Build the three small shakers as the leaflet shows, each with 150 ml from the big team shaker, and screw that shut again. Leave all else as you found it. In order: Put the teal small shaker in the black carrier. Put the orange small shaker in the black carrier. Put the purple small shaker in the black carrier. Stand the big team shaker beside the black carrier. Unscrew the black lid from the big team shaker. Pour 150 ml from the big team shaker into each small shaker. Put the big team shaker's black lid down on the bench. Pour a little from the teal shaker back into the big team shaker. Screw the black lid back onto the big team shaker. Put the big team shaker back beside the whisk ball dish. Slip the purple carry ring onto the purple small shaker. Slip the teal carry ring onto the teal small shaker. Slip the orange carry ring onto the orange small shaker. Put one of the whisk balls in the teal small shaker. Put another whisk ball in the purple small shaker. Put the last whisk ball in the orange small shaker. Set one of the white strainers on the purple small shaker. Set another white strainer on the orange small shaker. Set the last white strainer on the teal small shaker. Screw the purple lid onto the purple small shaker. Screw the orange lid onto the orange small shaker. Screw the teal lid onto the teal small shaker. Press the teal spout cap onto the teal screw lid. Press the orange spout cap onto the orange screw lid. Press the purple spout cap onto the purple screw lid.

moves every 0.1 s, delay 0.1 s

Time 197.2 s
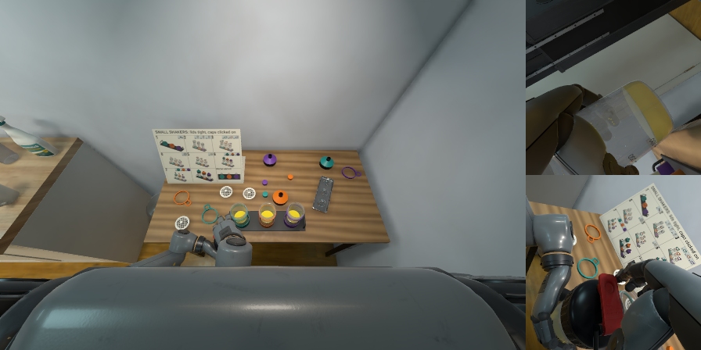C558 R472652280512599498438510578096t517479617i530615618m506615620r481615616e568620247 L473693286586523545455493589050t521490622i527419623m506428628r485424621e400607240 E500558

R499500500494453502500
R500500500493453502500i500498501
R500500501493454501500i500499500
R500500501494454501500
R500500502494454501500
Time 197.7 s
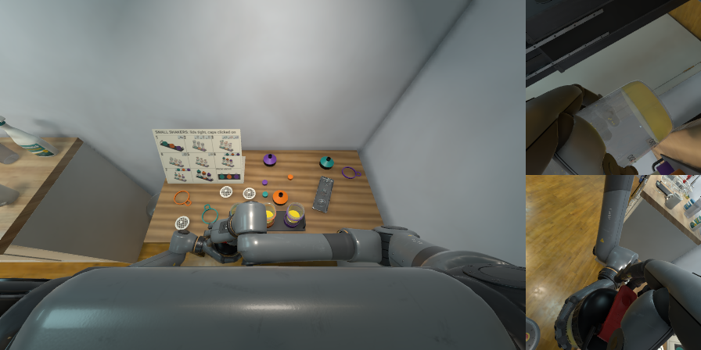C558 R472652280513599498401513499096t517479617i530614619m506616620r481615616e578609272 L474693286586523546455493589050t521490622i527419623m506428628r485423621e400607240 E500558

R499499501493454501500
R499499500493454501500e472480535
R499500500493454501500
R499504500494456501500
R501521499495467500500
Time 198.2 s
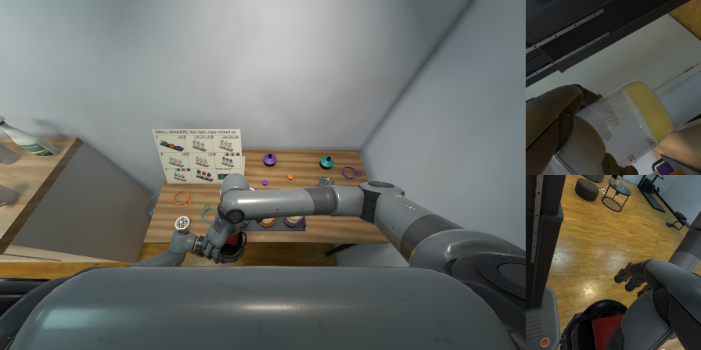C558 R473652280512599498439506421096t517479617i530614619m506616620r481615616e567597293 L474693286586523545455494589050t521490622i527419623m506428628r485423621e400607240 E500558

R503535498497479500500
R503533498499490500500
R502523499500497500500 Lt499456490m500528490
R501511499
hold
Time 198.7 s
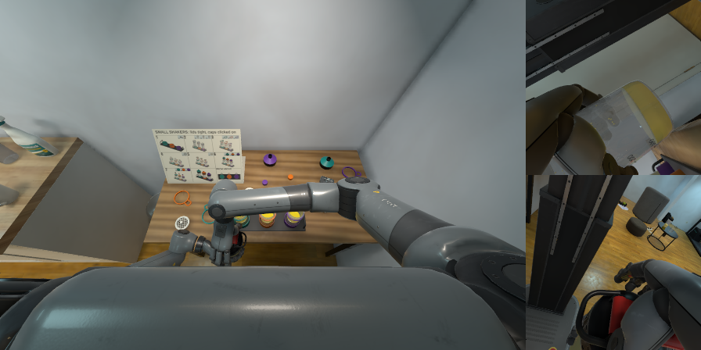C558 R473665280512599497471501404096t517479617i530614619m506616620r481615616e556597295 L474693286586523545455493589050t521490622i527419623m506428628r485423621e400607240 E500558

hold
R502502499t500499500i500501500m500499501
R508502497i499495503m500493504r501494504
R513502495i499490506m500488504r501488505
R511502496i499488506m500487503r501488504
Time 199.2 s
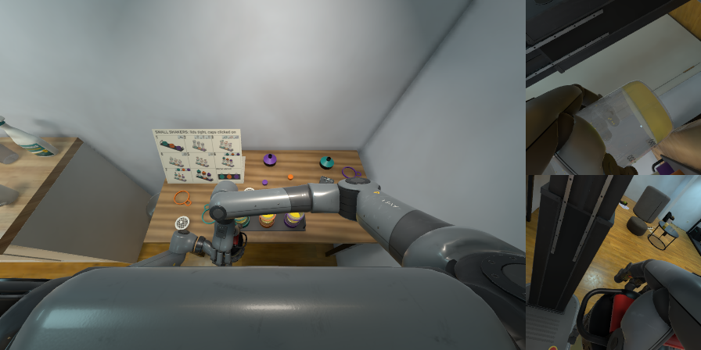C558 R475665279512599498471502404096t517478617i530614619m506614621r481614617e558597294 L474693285586523545455493589050t520490622i527419623m506428627r485423621e401607240 E500558

Ri499488503m500489501r501488501
Ri499490501m500489500r501489500
Ri499490500m500487500r501488500
Ri499489500m500488500r501489500
Rt501505502i500499501m500501501r500499500
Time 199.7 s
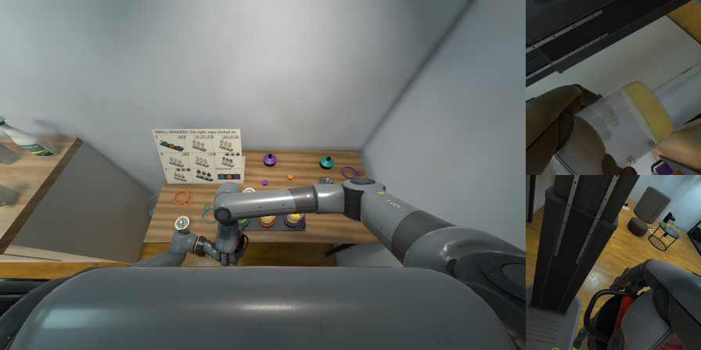C558 R477665278512599498471501404096t516478617i528595625m506594624r483594621e560597294 L474693286586524545455492589050t519490622i527419623m506428628r485423621e400607240 E500558

Rt501508503i500501501m500504500r500499500
Rt501511504i500498500m500499500
hold
Rt500506502m500497500
Rt500505502i500498500m500497500
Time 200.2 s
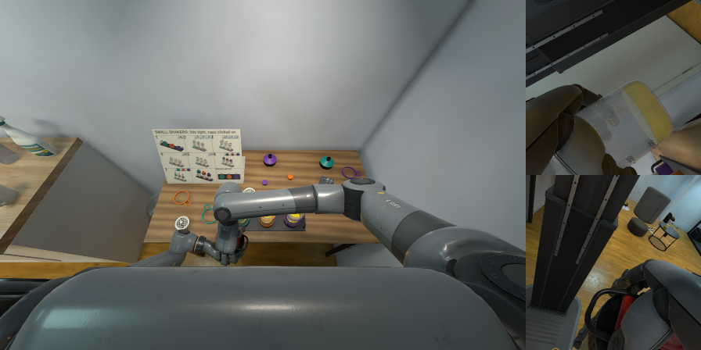C558 R477665278512599498471501404087t517487620i527589625m506592625r483594621e559597294 L474693286586524545455492589050t519490622i527419623m506428628r485423621e400607240 E500558

Rt500505502
Rt500505502i500498500m500496500
Rt500506501i500498500m500495500
Rt500507501i500498500
Rt499508501i500498500m500493499
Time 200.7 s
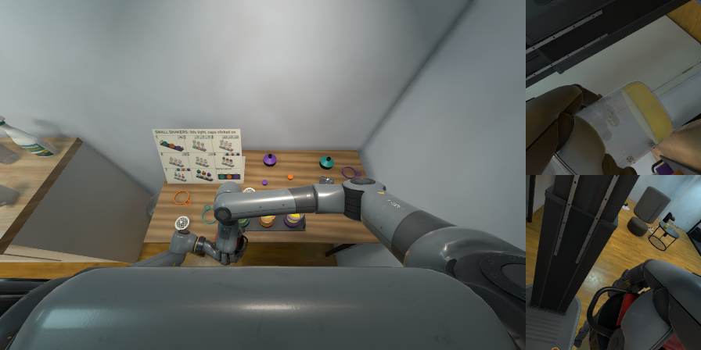C558 R477665278512599498471501404085t517488622i527586625m506593625r483596621e560597294 L474693285586523545455492589050t519490622i527419623m506428628r485423621e400607240 E500558

Ri500498500r501494501
Rt499507501i500498500m500492499
Rt499507502i500498500m500491500
Rt499508502i500498500
Rt499509502i500497500
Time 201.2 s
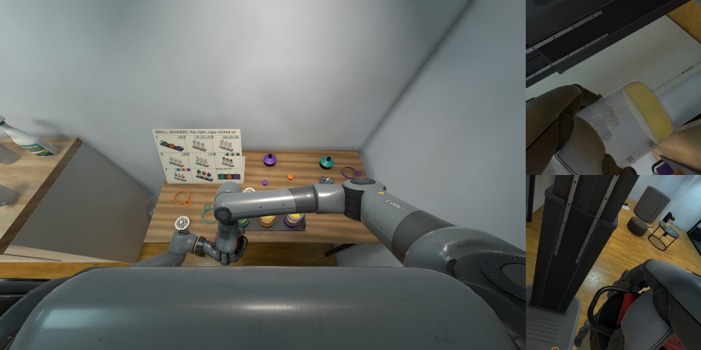C558 R477665278512599498471501404081t517491622i527583625m506594624r483597621e560597294 L474693285586523545455492589050t519490622i527419623m506428628r485423621e400607240 E500558

Rt499509502i500498500m500493500r501495501
Rt500503501i500501500m500498500r500499500
Rt501500500m500501500r500501500 Lt502456490
Rt500499500i500503500m500501500r500501500
Rt500499500i500503500m500502500r500502500
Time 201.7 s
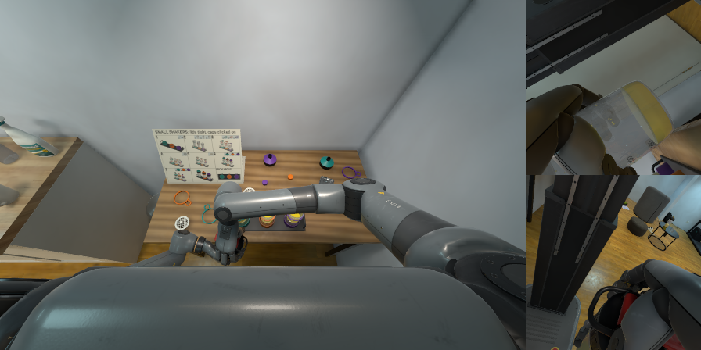C558 R477665278512599498471501404084t517489622i527583625m506595625r483597621e560597294 L474693285586523545455492589050t519490622i527419623m506428628r485423621e400607240 E500558

Rt500498500i500503500m500503500r500503500
Rt501497500i501507500m500506500r500505500
Rt501495498i502518499m500510500r499509499
Rt501491495i502523496m500514497r499514496
Rt500486492i502522493m500515494r499512494
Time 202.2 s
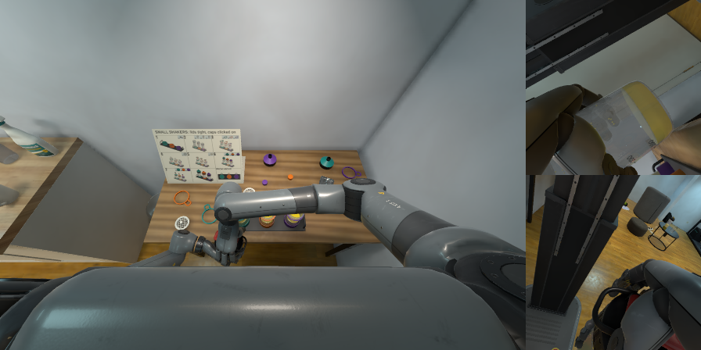C558 R477666278512599498471501404096t517483620i528594626m506601625r482604621e560597294 L474693286586523545455493589050t520490622i527419623m506428627r485423621e400607240 E500558

Rt500487492i501513494r499509495
Rr500503498
Rt500490494r500501500
R500499499t499488493
R500498500500499500500
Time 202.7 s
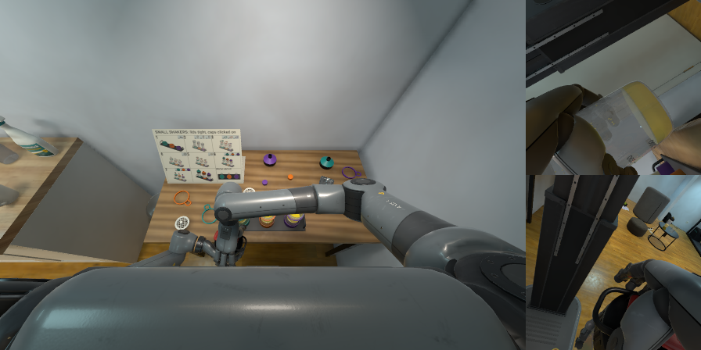C558 R477666278512599497471501404096t517474616i530615618m506616619r481616615e560597294 L474693286586523545455493589050t520490622i527419623m506428627r485423621e400607240 E500558

R498498501500496501500t500497497
R496498502500493502500t500499499
R494498502500490503500t500501500
R492498503500487504500t500502501
R492498504500486504500t500505504
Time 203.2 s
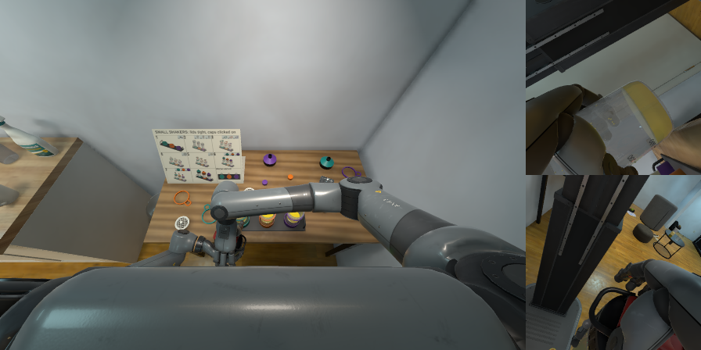C558 R475665279509600498480500402096t517465609i530615618m506616619r481616616e557597295 L474693286586523545455493589050t521490622i527419623m506428627r485423621e400607240 E500558

R492498503500486504500t500507505
R492498503500486504500
R493498503500486504500t499505503
R494499502500489503500
R497501501500493502500
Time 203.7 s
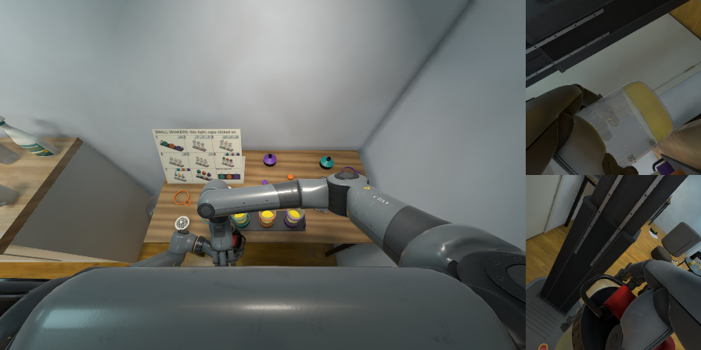C558 R471664281502600499507499400096t518472614i530615618m506616619r481616616e549594297 L474693286586522546455494589050t521490622i527419623m506428627r485424621e400607240 E500558

Rt498500499
R500500501t500500499
Rt500501500
R500500500t501500500
Rt500503502i499495503m500498502r500497502
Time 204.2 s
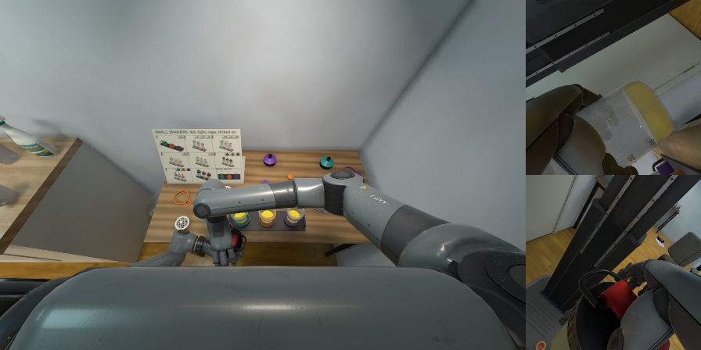C558 R470664281500600499513499401096t517477616i530615618m506616619r481616616e547594297 L474693286586523545455494589050t521490622i527419623m506428627r485424621e400607240 E500558

R499501498t500508505i499490506m500492505r501492505 Lt499456489i499520498
R498501497t500511505i499486506m500488505r501488505
R498501498t500499500i499487504m500487504r501487503
Rt500493496i499491501m500489501r501489501
Ri500498500m500489500r501489500
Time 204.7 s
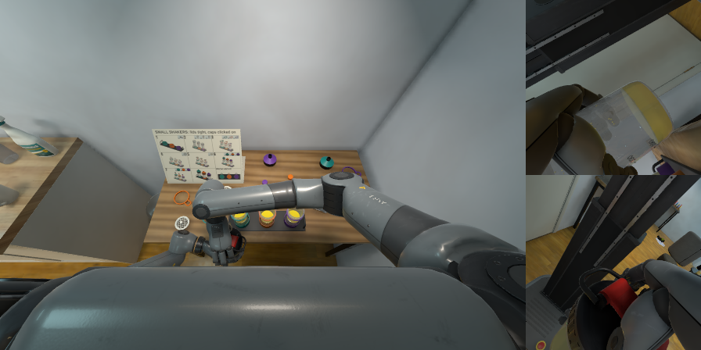C558 R469664281500600500513500401096t517481619i529602624m506605624r482604621e546594297 L474693285586523545455493589050t520490622i527419624m506428627r485423621e400607240 E500558

R500500499500500500500m500488500r501488500
Ri500501500m500493500r501494500
Rt500515506i499487502m500498501r500497500
R500500500t500530509i498477502m500494500
Rt500542508i498473500m500489499
